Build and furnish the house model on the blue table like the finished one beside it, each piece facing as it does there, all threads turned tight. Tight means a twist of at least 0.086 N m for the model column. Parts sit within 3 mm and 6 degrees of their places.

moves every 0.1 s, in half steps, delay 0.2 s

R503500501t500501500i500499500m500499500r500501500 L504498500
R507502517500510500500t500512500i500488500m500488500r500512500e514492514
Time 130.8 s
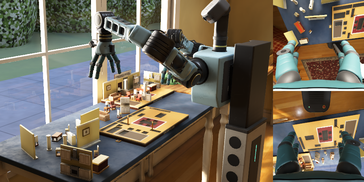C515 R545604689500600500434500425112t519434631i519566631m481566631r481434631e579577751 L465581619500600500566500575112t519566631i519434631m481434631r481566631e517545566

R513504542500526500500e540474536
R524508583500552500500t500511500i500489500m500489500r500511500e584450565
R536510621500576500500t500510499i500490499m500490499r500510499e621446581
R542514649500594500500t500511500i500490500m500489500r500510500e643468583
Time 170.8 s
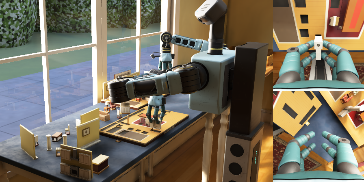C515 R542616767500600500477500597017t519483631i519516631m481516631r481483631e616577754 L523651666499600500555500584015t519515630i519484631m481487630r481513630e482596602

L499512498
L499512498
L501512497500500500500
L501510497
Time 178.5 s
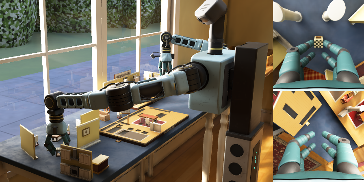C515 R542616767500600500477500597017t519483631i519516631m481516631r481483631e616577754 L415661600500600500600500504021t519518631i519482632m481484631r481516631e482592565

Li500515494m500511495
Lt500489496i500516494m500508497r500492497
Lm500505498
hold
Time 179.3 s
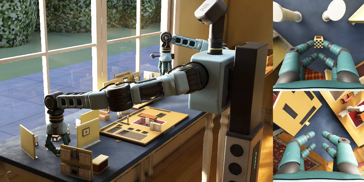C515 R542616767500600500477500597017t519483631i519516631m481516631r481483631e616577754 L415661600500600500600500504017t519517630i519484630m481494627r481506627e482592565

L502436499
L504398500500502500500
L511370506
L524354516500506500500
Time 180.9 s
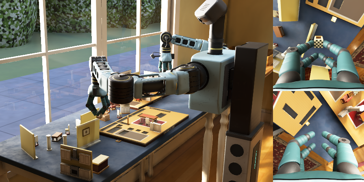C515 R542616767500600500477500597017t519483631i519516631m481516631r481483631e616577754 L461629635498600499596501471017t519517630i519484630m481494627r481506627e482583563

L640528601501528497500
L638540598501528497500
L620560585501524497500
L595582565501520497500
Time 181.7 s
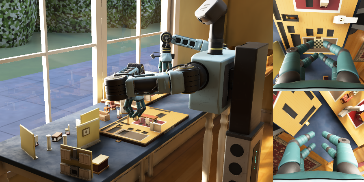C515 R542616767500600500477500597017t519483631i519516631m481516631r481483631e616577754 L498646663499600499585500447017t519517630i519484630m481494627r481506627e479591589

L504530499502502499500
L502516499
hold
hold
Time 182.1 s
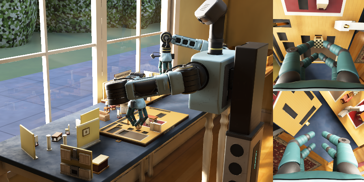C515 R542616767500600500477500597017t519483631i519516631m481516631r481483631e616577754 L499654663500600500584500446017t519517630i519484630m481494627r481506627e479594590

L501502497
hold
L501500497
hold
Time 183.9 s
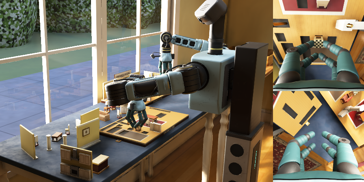C515 R542616767500600500477500597017t519483631i519516631m481516631r481483631e616577754 L499656663500600500584500446017t519517630i519484630m481494627r481506627e480595589

hold
hold
hold
L501500497
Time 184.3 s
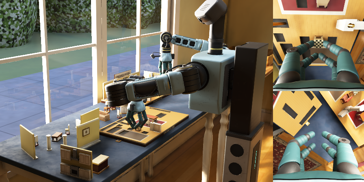C515 R542616767500600500477500597017t519483631i519516631m481516631r481483631e616577754 L499657663500600501584500446017t519517630i519484630m481494627r481506627e480595589

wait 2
L499502498
L499506498t500492498i500512496m500504499r500497499
Lt500497500i500504499m500501500r500499500
Lt500501500i500499500m500499500r500501500
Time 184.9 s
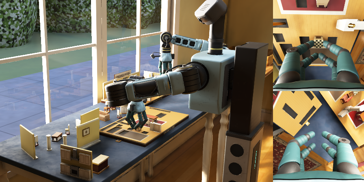C515 R542616767500600500477500597017t519483631i519516631m481516631r481483631e616577754 L499657663500600501584500446017t519517630i519484630m481494627r481506627e480595589

Lt500503500i500497500m500497500r500503500
Lt500504500i500496500m500496500r500504500
hold
Lt500502500i500498500m500494501r500506501
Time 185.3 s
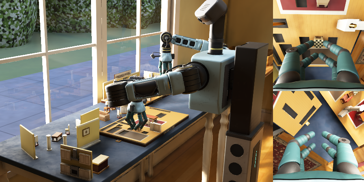C515 R542616767500600500477500597017t519483631i519516631m481516631r481483631e616577754 L499658663500600501584500446022t519519631i519481631m481492628r481508627e480596589

Lm500492502r500508502
Li500499500m500491503r500509503
Lm500492502r500508502
L501496497t500501500m500494502r500505502
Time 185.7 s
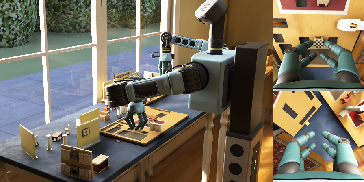C515 R542616767500600500477500597017t519483631i519516631m481516631r481483631e616577754 L499658663500600501584500446026t519521631i519479631m481486629r481515629e480596589

L501482497r500503501
L500466494500498500500r500502501
L487450477500490500500
L471442454500478500500
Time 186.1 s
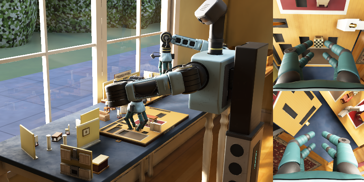C515 R542616767500600500477500597017t519483631i519516631m481516631r481483631e616577754 L499657663500600501584500446028t519522631i519478631m481479631r481521631e480595588

L446444418500462500500
L425450388497446499500t500495500i500505500m500504500r500496500
L412458367497434499500
L406464357497430499500t500499500i500501500m500501500r500499500
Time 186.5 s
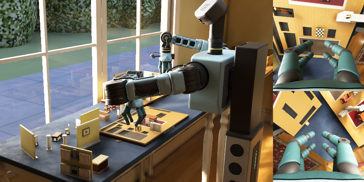C515 R542616767500600500477500597017t519483631i519516631m481516631r481483631e616577754 L493648655500600501591500458028t519522631i519478631m481479631r481521631e480590576

L402468352498428501500t500496499i500506498m500507498r500493498
L402470352498428501500t500499500i500501500m500501500r500499500
L402470352498426501500t500495499i500506498m500506498r500494498
L402470352498426501500t500493498i500510497m500510497r500490497
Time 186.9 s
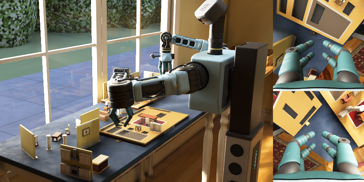C515 R542616767500600500477500597017t519483631i519516631m481516631r481483631e616577754 L477642632500600501600500496019t519518631i519483630m481483631r481517631e487585553

L402468352498426501500t500501501i500499501m500499501r500501501
L401468350498428501500t500503501
L402468352498428501500
L402470352498428501500
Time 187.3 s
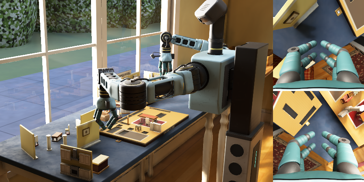C515 R542616767500600500477500597017t519483631i519516631m481516631r481483631e616577754 L461637608500600501593499537010t519514630i519488629m481488630r481512630e498582538

L403470354498428501500
L407474358498430501500m500499500r500501500
L416480372498436501500
L430490390496446501500
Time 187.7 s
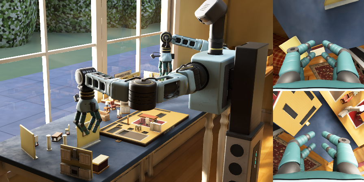C515 R542616767500600500477500597017t519483631i519516631m481516631r481483631e616577754 L445632584501600501571499571018t519517631i519484631m481484631r481517631e503580533

L452506422496462501500
L470516452496476501500
L486518475
hold
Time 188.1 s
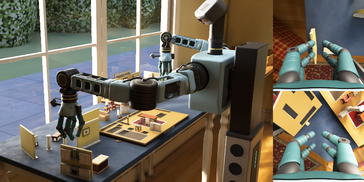C515 R542616767500600500477500597017t519483631i519516631m481516631r481483631e616577754 L434631567501600501547499588018t519517631i519483631m481483631r481517631e503580534

hold
hold
hold
hold
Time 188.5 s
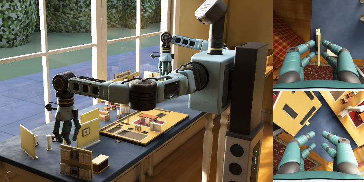C515 R542616767500600500477500597017t519483631i519516631m481516631r481483631e616577754 L432633565500600500544500590018t519517631i519483631m481483631r481517631e502580534

hold
L503498501
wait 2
L503516503
L503534503
L503546503
L504542500
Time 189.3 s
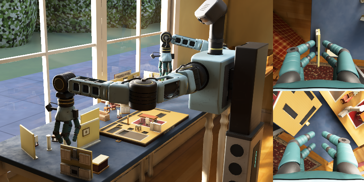C515 R542616767500600500477500597017t519483631i519516631m481516631r481483631e616577754 L432635565500600500544500590018t519517631i519483631m481483631r481517631e502580534

L504526499
L504512499
hold
Lt500495500i500505500m500505500r500495500
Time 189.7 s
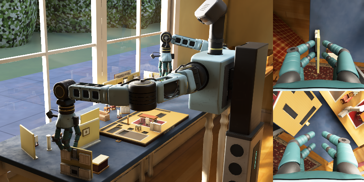C515 R542616767500600500477500597017t519483631i519516631m481516631r481483631e616577754 L433640566500600500544500590018t519517631i519483631m481483631r481517631e502581534

hold
Lt500495500i500505500m500505500r500495500
Lt500495500i500505500m500505500r500495500
Lt500495500i500505500m500505500r500495500
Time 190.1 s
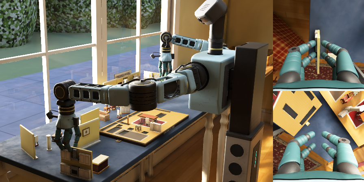C515 R542616767500600500477500597017t519483631i519516631m481516631r481483631e616577754 L433641566500600500544500590009t519513631i519487631m481487631r481513631e502581534

Lt500495500i500505500m500505500r500495500
Lt500499500i500501500m500501500r500499500
Lt500493497i500511495m500511495r500490495
Lt500487493i500520489m500520489r500481489
Lt500483491i500526485m500526485r500475485
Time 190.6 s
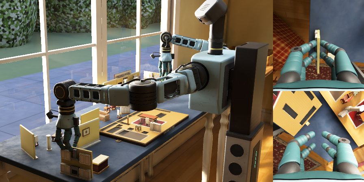C515 R542616767500600500477500597017t519483631i519516631m481516631r481483631e616577754 L433640565500600500544500590004t519510632i519490632m481490632r481510632e502581534

hold
Lr500477487
hold
Lt500485492
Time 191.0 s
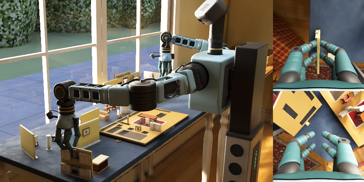C515 R542616767500600500477500597017t519483631i519516631m481516631r481483631e616577754 L433641565500600500544500590001t519508631i519491631m481491631r481508630e502581534

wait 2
L503472501
L503444501
L500406500
L502378499
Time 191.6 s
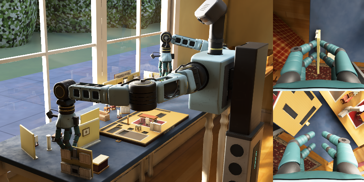C515 R542616767500600500477500597017t519483631i519516631m481516631r481483631e616577754 L433637566500600500544500590001t519508630i519491631m481491631r481508630e503580534

L502366499
L503370501
L503390501
L503414501500500500500
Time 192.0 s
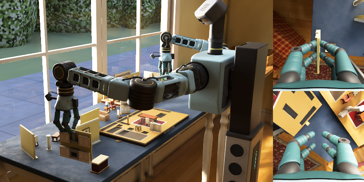C515 R542616767500600500477500597017t519483631i519516631m481516631r481483631e616577754 L432617565500600500544500590001t519508630i519491631m481491631r481508630e501579535

L503446501
L504472500
hold
hold
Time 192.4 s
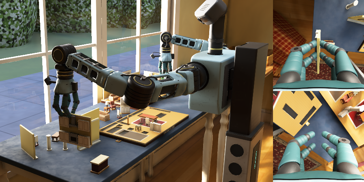C515 R542616767500600500477500597017t519483631i519516631m481516631r481483631e616577754 L433606566500600500544500590001t519508630i519491631m481491631r481508630e499578537

hold
hold
B502494500
B507485500
B512473500
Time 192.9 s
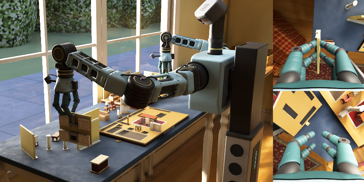C515 R542615767500600500477500597017t519483631i519516631m481516631r481483631e616577755 L433606566500600500544500590001t519508630i519491631m481491631r481508630e499578538

B516463500
L504496509 B520454500
B523447500
B525441500
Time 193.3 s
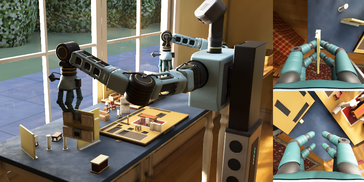C515 R545616783500600500477500597017t519483631i519516631m481516631r481483631e618577770 L435606582500600500544500590001t519508630i519491631m481491631r481508630e501578553

B526438500
B527437500
B527439500
B525442500
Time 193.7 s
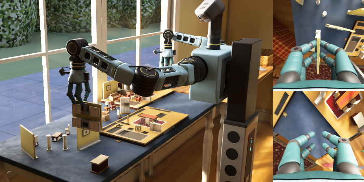C515 R549616810500600500477500597017t519483631i519516631m481516631r481483631e623577797 L440606609500600500544500590001t519508630i519491631m481491631r481508630e506578580

B523447500
B520454500
B516463500
B511474500
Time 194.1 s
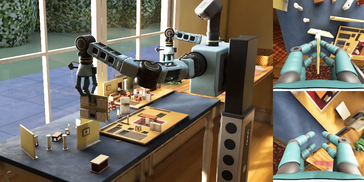C515 R554616835500600500477500597017t519483631i519516631m481516631r481483631e628577821 L445606634500600500544500590001t519508630i519491631m481491631r481508630e511578605

B506485500
hold
hold
hold
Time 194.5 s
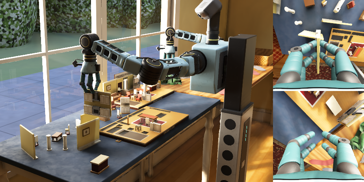C515 R555616843500600499477501597017t519483631i519516631m481516631r481483631e629577829 L446606642500600500544500590001t519508630i519491631m481491631r481508630e512578613

hold
hold
hold
hold
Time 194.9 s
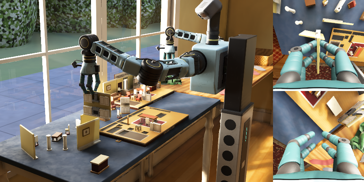C515 R555616842500600500477500597017t519483631i519516631m481516631r481483631e629577829 L446606641500600500544500590001t519508630i519491631m481491631r481508630e512578612

hold
L510486509
L520478524
L542480556500502500500
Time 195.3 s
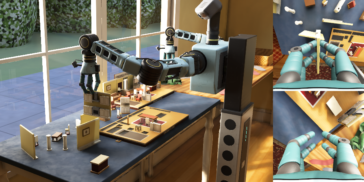C515 R555616842500600500477500597017t519483631i519516631m481516631r481483631e629577829 L446606641500600500544500590001t519508630i519491631m481491631r481508630e512578613

L564492584
L583506611500504500500
L595518626500504500500
L601524634499504498500
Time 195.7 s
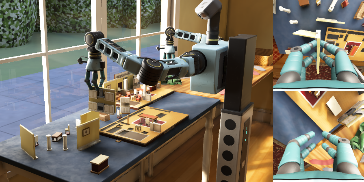C515 R555616842500600500477500597017t519483631i519516631m481516631r481483631e629577829 L454604653499600499545501589001t519508630i519491631m481491631r481508630e513578612

L604528637499504498500
L604530637499504498500
L604530637t500486493i500525485m500525485r500478488
L604530637501504497500e446512565
